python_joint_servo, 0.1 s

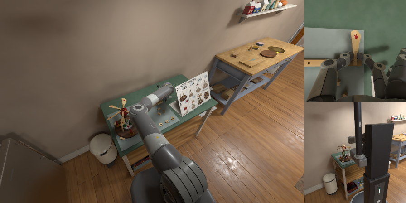R joints -14 101 -80 70 104 76 -7, 803 -247 51, 48 1 -88, 14 -99 6, 6, tips 0 -16 177, 30 125 157, 0 13 179, -30 121 161. Torso joints 844. Base. Camera 14 129 953, 64 -24 -73, -35 -94 0
arm.servo_j([-0.244, 1.769, -1.398, 1.228, 1.807, 1.324, -0.130])
arm.gripper.move(0.006)
arm.move_thumb(0.000, -0.016, 0.177)
arm.move_index(0.030, 0.125, 0.157)
arm.move_middle(0.000, 0.013, 0.179)
arm.move_ring(-0.030, 0.121, 0.161)
torso.move(0.844)
base.move(0.000, 0.000, 0.000)

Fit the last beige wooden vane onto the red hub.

arm.servo_j([-0.245, 1.767, -1.398, 1.231, 1.805, 1.325, -0.131])
arm.gripper.move(0.000)
arm.move_thumb(0.000, -0.007, 0.173)
arm.move_index(0.030, 0.118, 0.163)
arm.move_middle(0.000, -0.001, 0.172)
arm.move_ring(-0.030, 0.118, 0.164)
